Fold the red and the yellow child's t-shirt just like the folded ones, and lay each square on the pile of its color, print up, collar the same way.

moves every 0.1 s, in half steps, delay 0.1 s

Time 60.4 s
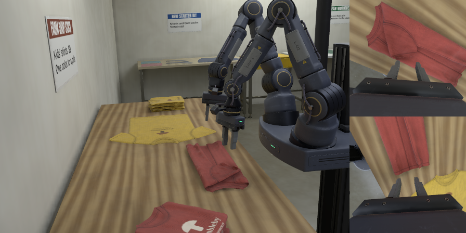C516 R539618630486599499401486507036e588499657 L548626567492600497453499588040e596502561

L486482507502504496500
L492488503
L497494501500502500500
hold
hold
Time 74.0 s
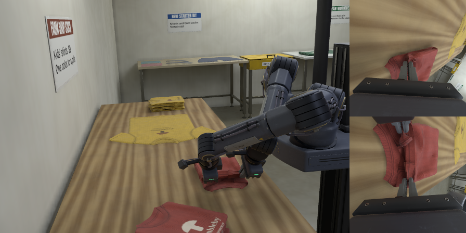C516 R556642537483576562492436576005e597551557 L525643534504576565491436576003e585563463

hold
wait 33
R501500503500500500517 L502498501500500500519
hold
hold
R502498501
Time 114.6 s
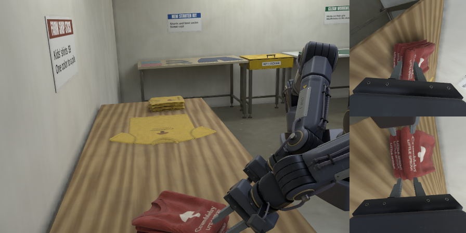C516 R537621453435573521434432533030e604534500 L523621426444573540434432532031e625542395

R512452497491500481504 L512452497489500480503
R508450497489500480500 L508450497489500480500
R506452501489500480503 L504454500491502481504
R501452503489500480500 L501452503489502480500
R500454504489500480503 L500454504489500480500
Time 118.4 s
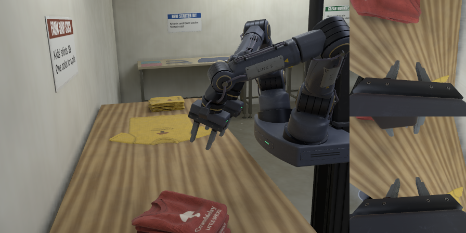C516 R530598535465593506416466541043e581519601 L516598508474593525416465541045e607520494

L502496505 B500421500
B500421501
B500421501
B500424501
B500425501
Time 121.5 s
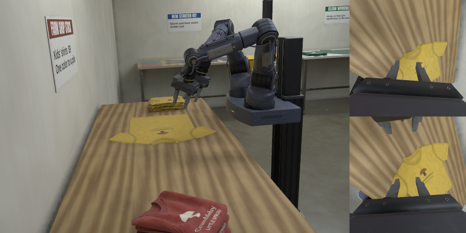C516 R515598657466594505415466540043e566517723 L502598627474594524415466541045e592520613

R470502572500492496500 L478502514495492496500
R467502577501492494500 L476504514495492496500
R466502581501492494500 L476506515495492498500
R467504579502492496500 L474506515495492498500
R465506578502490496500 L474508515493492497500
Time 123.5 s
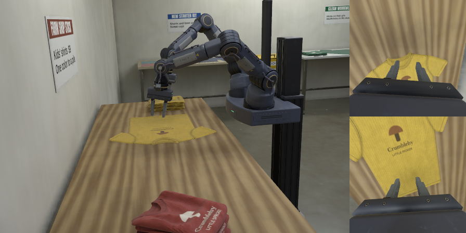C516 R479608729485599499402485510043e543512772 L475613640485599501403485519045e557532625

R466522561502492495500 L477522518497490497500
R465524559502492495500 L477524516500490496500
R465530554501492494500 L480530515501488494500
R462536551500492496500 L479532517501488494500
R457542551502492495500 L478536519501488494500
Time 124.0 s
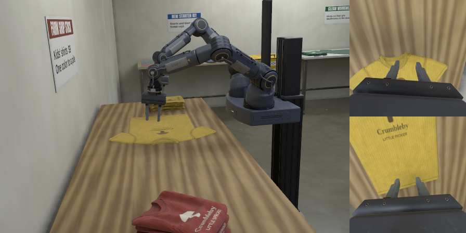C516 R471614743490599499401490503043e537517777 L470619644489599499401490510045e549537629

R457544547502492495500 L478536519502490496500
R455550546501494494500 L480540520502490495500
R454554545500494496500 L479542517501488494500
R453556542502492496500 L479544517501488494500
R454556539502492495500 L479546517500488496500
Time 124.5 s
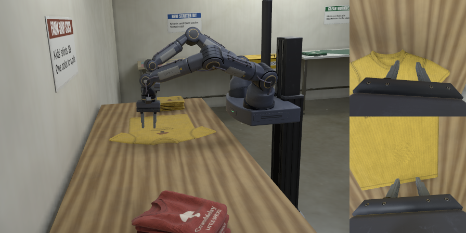C516 R459627755495600499400495497043e527531781 L464630649495600499400495500045e540547635

R458552536502494495500 L482542516502490496500
R463546529500494496500 L485536515502492496500
R472536523 L491528511502492496500
R482526516501496498500 L494520508
R492510507 L498508505500498500500
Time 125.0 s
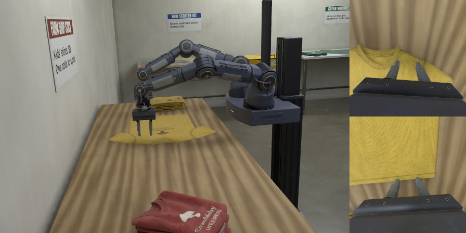C516 R448640763500600499400500491043e518548781 L459640652500600500400500491045e533557642

hold
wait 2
L503498499
hold
R503498499 L503498497
R503498497 L503498497
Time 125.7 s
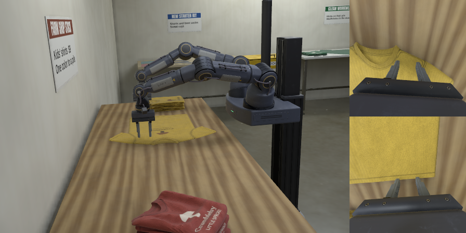C516 R447641764500600500401500490043e517550781 L458641653500600500400500490045e533559643

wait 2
R502498501
hold
R502500501
R502504501 L502502501
R500510500 L502508501
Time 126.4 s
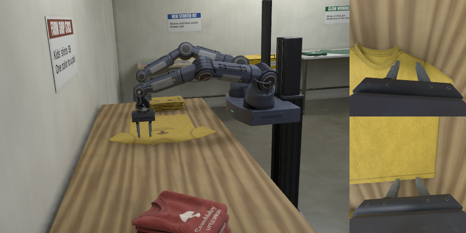C516 R447641764500600500401500490043e517550781 L458641653500600500400500490045e533559642

R500514500 L500516500
R500518500 L501520498
R500522500 L503522499
R500524500 L502522501
R500522500 L502520501
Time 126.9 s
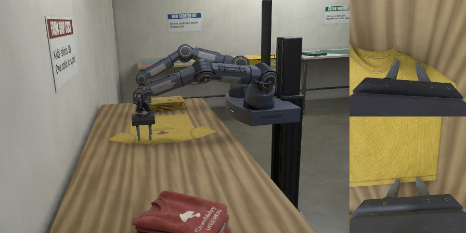C516 R447646764500600500401500490043e516554780 L458646652500600500400500490045e532561643

R500516500 L500516500
R502510501 L502510501
R502506501 L502506501
hold
hold
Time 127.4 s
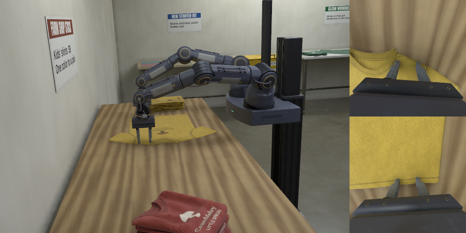C516 R446649764500600500401500490043e515557780 L458649652500600500400500490045e531564643

R503504499500500500497 L502504501500500500496
L504504502
hold
R504504500
hold
L504504502500500500497
hold
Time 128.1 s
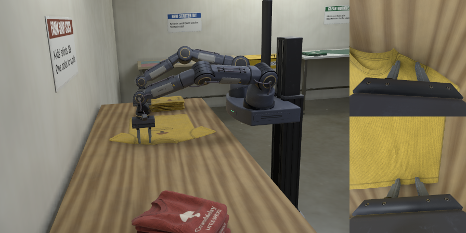C516 R446649764500600500401500490040e515556780 L458649652500600500401500490041e531564643

hold
R504504500500500500496 L504504500500500500497
hold
Le500512496
hold
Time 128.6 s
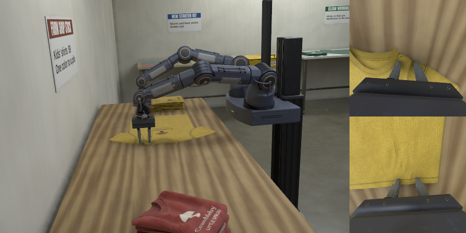C516 R446649764500600500400500490040e515556780 L458649652500600500401500490035e531564643

hold
R504504500
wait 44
R504504500500500500496 L504504500500500500497
hold
R506504501 L506504501
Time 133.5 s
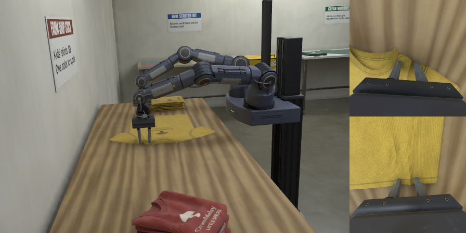C516 R446649764500600500400500490035e516556780 L458649653500600500401500490035e532565642

R506504501498500499497
R504504500498500499490
hold
R504504500500500500509
hold
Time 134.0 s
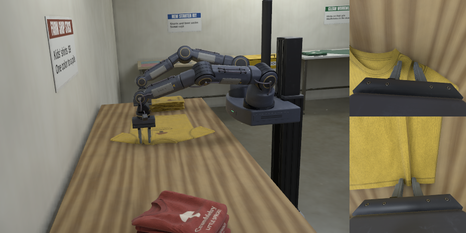C516 R447649764500600500400500490023e516556780 L458649653500600500401500490032e532564642

hold
hold
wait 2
R503504499500500500497 L504504500500500500496
R504504500
L506504501
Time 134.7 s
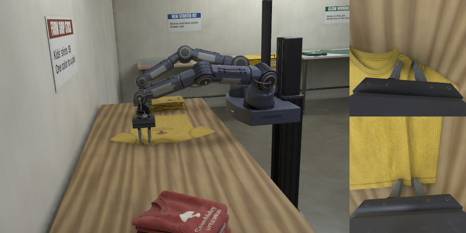C516 R447649764500600500400500490032e516555780 L458649653500600500400500490032e532564642

hold
R504504500500500500497
R504504500500500500490
hold
R503504499500500500509
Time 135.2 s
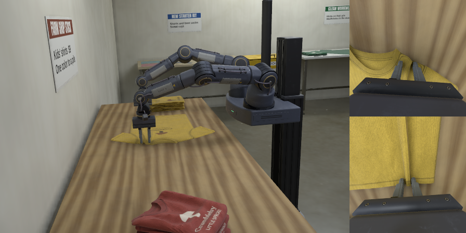C516 R447649764499600500400499490019e516555781 L458649653500600500400500490028e532564642

R504504500500500500505 L504504500500500500496
hold
hold
L504504500
R504504500
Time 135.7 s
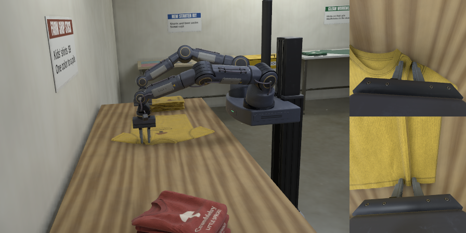C516 R447649764499600500400499490024e516555781 L459649653500600500400500490024e532564642

hold
R504504500501500498496 L504504500498500499496
hold
R504504500 L506504501
hold
R506504501500500500496 L504504500500500500496
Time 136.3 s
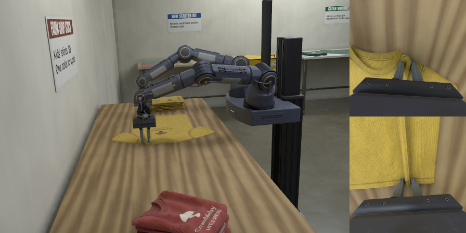C516 R447649764500600500400500490020e516555780 L459649653500600500400500490020e532563642

L504504500
L504504500
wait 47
R506504501498500499496 L504504500500500500496
L506504501
R507504499 L506504501501500498496
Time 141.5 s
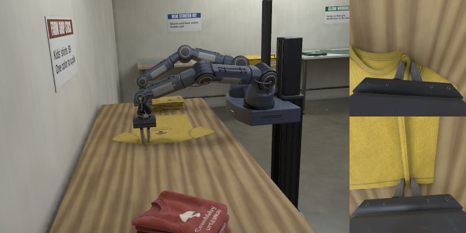C516 R447649764500600500400500490016e516555781 L459649653500600500400500490017e532563641

hold
R504504500500500500497
hold
R504504500
hold
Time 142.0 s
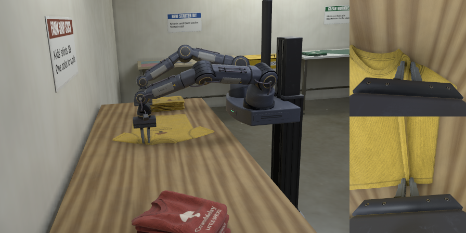C516 R448649764499600500400499490010e516554781 L459649653500600500400500490017e532563641

L504504500500500500497
hold
R504504500501500498497 L504504500500500500497
R506504501501500498508
L504504500500500500503
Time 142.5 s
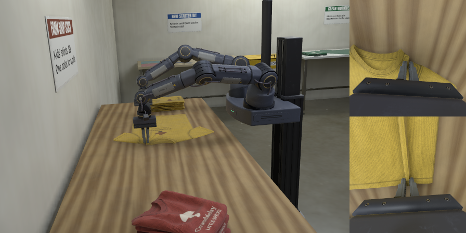C516 R448649764500600500400500490010e516554781 L460649653500600500400500490006e532563641

hold
hold
hold
R504504500500500500505 L504504500500500500497
R506504501
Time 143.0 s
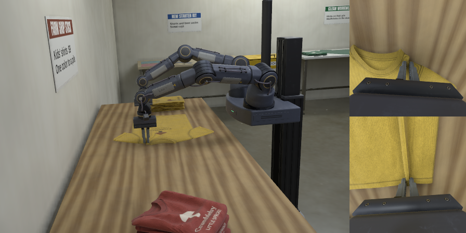C516 R448649764500600500400500490009e516554781 L460649653500600500400500490008e532563641

hold
hold
hold
L504504500498500499503
R506504501500500500490 L506504501498500499495
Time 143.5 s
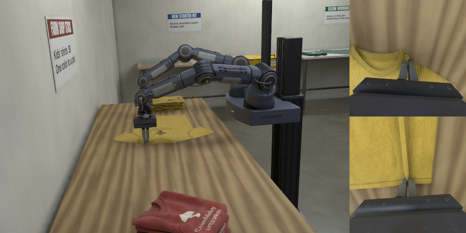C516 R448649764499600500400499490005e516554781 L460649653500600500400500490004e533563641

hold
hold
hold
hold
hold
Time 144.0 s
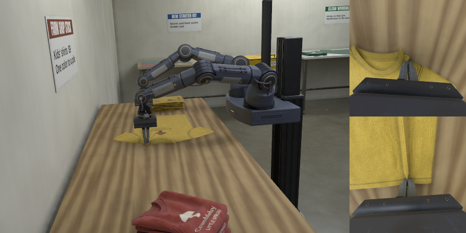C516 R448649764499600500400499490004e516553781 L460649653500600500400500490004e533562641

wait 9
R506496501 L505496498
R506484501 L505486498
R504468500499500502500 L503470497501498503500
R502454501498500504500 L503454499500500504500
R504444502500500504500 L503444499499500506500
R502440501500500504500 L502440501
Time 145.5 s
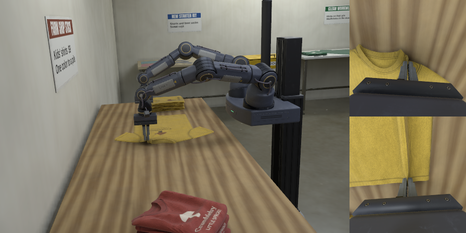C516 R449644764498600500401498490003e518549782 L460644652499600500401499490003e534558640

R502436501499500506500 L501436498500500504500
R501436503 L501436498499500506500
R501434503499500506500 L501434498499500506500
R500436500499500506500 L502436501499500506500
R497438501500500509500 L500438500499500508500
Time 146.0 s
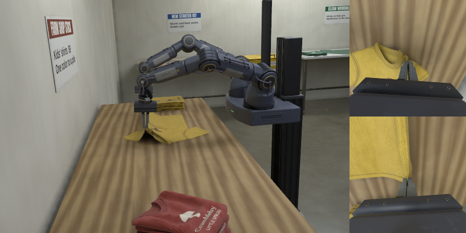C516 R449628765494600499401494490003e523538784 L460628652494600499401494490003e538548638

R496436500500500511500 L497436501499500513500
R495434502499500513500 L496434500499500513500
R496436500498500514500 L494436499499500513500
R494436499498500514500 L492436499499500513500e515478496
R492436499499500513500 L492436499499500513500
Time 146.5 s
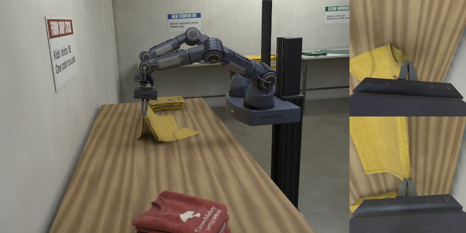C516 R447612765484599498402484490003e529529785 L459612652484599498402484490003e544538637

R489434500499500513500 L492436499499500513500
R489434500499500513500 L489436500499500513500
R489436500499500513500 L489434500498500514500
R490436498499500513500 L490434498498500514500
R490436498498500514500 L490436498499500513500
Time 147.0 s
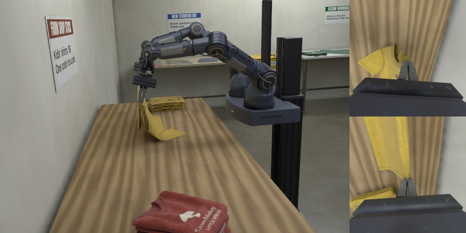C516 R444596764474596497404473490003e534522786 L456596652473596497404473490003e548531637

R489436500500500515500 L487436499499500513500
R487438501500500515500 L486438498498500514500
R486438498498500514500 L484436497498500514500
R484434497498500514500 L484436497498500514500
R483438499498500514500 L483438499498498514500
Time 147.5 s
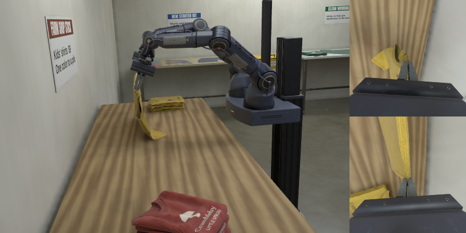C516 R440579764462592496408461491003e539517787 L452580651462593496408462491003e551526639

R478436499500500515500 L481436498499500517500
R480438500498500514500 L479438497500500515500
R479438497498500514500 L477438496498500514500
R478438499498500514500 L478440499498500514500
R479444497501500513500 L480444500498500514500
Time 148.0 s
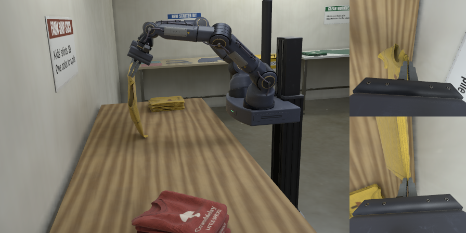C516 R435564763451587494414450491003e540515786 L446564651451587495413451491003e552523642

R483452499500500511500 L484450497499500513500
R486462498500500509500 L486462498499500508500
R491472500499500508500 L492474499499500506500
R496486500 L496486500
R502494501
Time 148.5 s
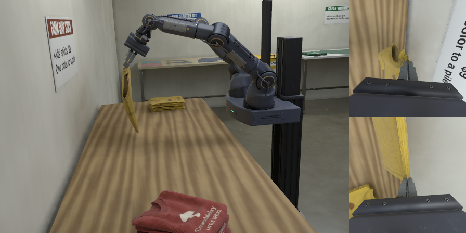C516 R430553763443582494418443491003e540516784 L442553650444582494418443492003e551523645

hold
hold
hold
hold
hold
